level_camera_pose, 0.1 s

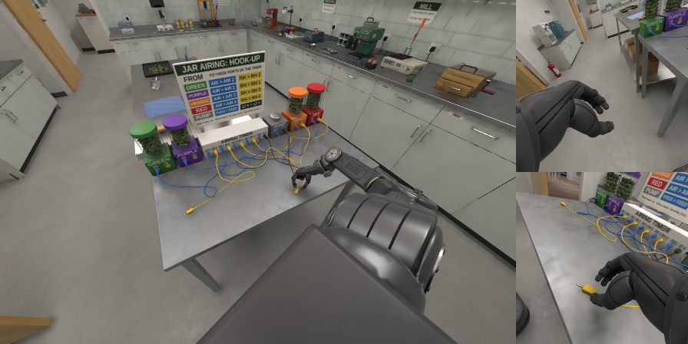R 186 625 475, -19 93 -33, -86 0 51, 21, tips 12 23 104, 20 56 105, 5 56 105, -8 34 56, -18 33 50. L -488 521 -136, 25 93 28, 73 0 -68, 21, tips 12 -22 105, 20 -56 106, 5 -56 105, -8 -34 56, -18 -33 50. Base. Head -42 48. Camera 661, 0 74 67, 100 0 0
R547656369481593467414500551021t500500500i500500500m500500500r500500500l500500500 L378630216525593528573500432021t500500500i500500500m500500500r500500500l500500500 B500500500 E500500

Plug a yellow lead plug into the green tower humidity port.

R545662367481593468414500551015t500503500i500496500m500496500r500500499 Li499499500r500500499l501500499
